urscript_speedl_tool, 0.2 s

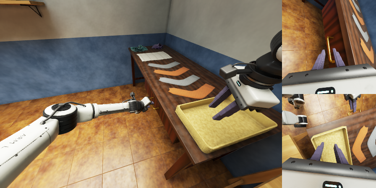R 293 298 231, 3 98 17, 17 -17 97, 44. L 75 564 502, 49 63 61, 68 -71 18, 34. Base. Head 0 42. Camera 1286, 0 67 74, 100 0 0

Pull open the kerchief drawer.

speedl(in_tool([0.000, 0.000, 0.000, 0.00, 0.00, 0.00]), a=5) # right
rq_move(168) # right
speedl(in_tool([-0.003, 0.000, 0.069, -0.03, 0.02, 0.02]), a=5) # left
rq_move(194) # left
set_base([0.000, 0.000, 0.00])
set_head([0.00, 0.00])
